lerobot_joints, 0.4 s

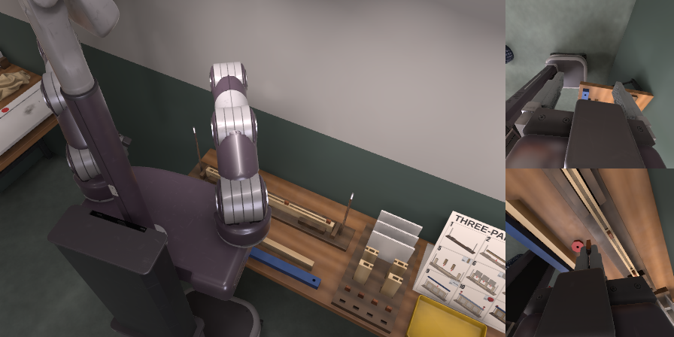R joints -26 61 16 98 -4 4 -24, 379 -31 127, 0 -1 -100, 82 -58 0, 7. L joints 41 26 48 103 0 4 39, 271 374 203, -1 -1 -100, 99 -17 -1, 94. Torso joints 900. Base. Camera -400 -393 1276, 58 22 -78, 34 -94 -2
{"right_j1.pos": -26.5, "right_j2.pos": 61.4, "right_j3.pos": 16.3, "right_j4.pos": 98.3, "right_j5.pos": -4.0, "right_j6.pos": 4.0, "right_j7.pos": -24.4, "right_grip.pos": 7, "left_j1.pos": 41.4, "left_j2.pos": 26.0, "left_j3.pos": 48.1, "left_j4.pos": 102.9, "left_j5.pos": -0.1, "left_j6.pos": 3.5, "left_j7.pos": 39.1, "left_grip.pos": 100, "t1.pos": 899.8, "forward.pos": 0.0, "left.pos": 0.0, "turn_left.pos": 0.0}

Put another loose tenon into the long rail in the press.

{"right_j1.pos": -35.2, "right_j2.pos": 72.0, "right_j3.pos": 8.1, "right_j4.pos": 79.9, "right_j5.pos": -0.5, "right_j6.pos": 20.0, "right_j7.pos": -42.3, "right_grip.pos": 0, "left_j1.pos": 41.3, "left_j2.pos": 25.9, "left_j3.pos": 48.1, "left_j4.pos": 102.9, "left_j5.pos": 0.0, "left_j6.pos": 3.5, "left_j7.pos": 39.1, "left_grip.pos": 100, "t1.pos": 899.8, "forward.pos": 0.0, "left.pos": 0.0, "turn_left.pos": 0.0}
